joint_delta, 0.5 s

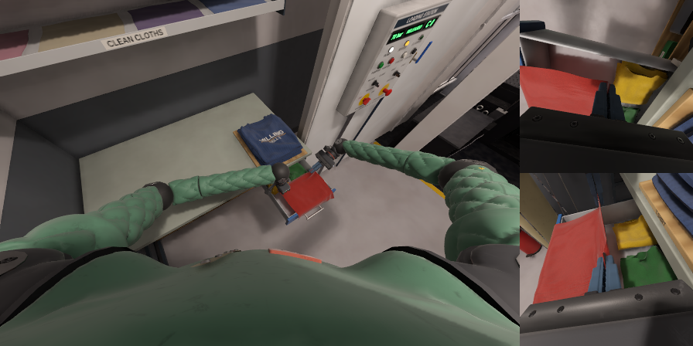R joints 50 47 -88 70 135 -76 57, 666 -302 818, -45 74 -50, 85 53 2, 2. L joints 37 20 -80 101 36 -81 19, 552 -114 808, 9 -11 -99, 85 53 2, 2. Torso joints 921. Base. Head 0 58. Camera 133 -5 1665, 52 0 -85, 0 -100 0

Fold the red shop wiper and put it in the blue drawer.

R509494491498491521503501 L503502499493493504496501 B500500500 E500499
